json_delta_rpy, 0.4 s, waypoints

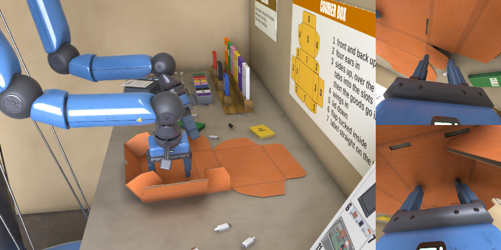R 488 -64 19, -9 33 -94, -96 -28 0, 80. L 527 134 38, 37 -20 -91, -28 91 -31, 46. Base. Camera 683 -982 557, -14 91 -40, 99 12 -6

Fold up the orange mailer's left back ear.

{"right": {"position": {"x": -2.2, "y": 1.4, "z": -14.8}, "rotation": {"roll": 0.5, "pitch": 0.6, "yaw": 0.4}}, "left": {"position": {"x": 9.4, "y": -26.0, "z": 22.0}, "rotation": {"roll": -7.5, "pitch": 4.8, "yaw": -4.0}, "grip": 0.47}, "base": {"forward": 0.0, "left": -0.3, "turn_left": -0.1}}
